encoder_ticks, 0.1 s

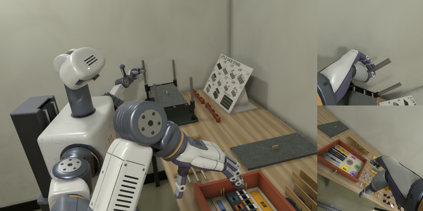R joints 81 72 -27 119 -85 103 -152, 411 -325 1184, 5 3 -100, 95 29 6, 96, tips 15 -12 123, 21 106 124, 4 106 125, -13 107 122, -28 104 102. L joints 142 135 -92 69 -120 18 -107, 117 970 1044, 86 52 0, 52 -86 1, 10, tips 15 -33 125, 24 -58 126, 6 -59 125, -10 -43 56, -22 -41 51. Torso joints 628. Base. Camera 379 -746 1572, -10 90 -42, 99 5 -11
2971,2870,1744,3401,1086,3224,324,96,15,-12,123,21,106,124,4,106,125,-13,107,122,-28,104,102,3661,3586,1005,2829,682,2257,829,10,15,-33,125,24,-58,126,6,-59,125,-10,-43,56,-22,-41,51,628,0,0,2048

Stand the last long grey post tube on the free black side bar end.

2971,2870,1744,3401,1086,3223,324,96,15,-12,123,21,106,124,4,106,125,-13,107,122,-28,104,102,3674,3588,999,2826,673,2267,846,0,18,-52,119,22,-49,123,6,-50,121,-10,-43,56,-21,-41,51,628,0,0,2048
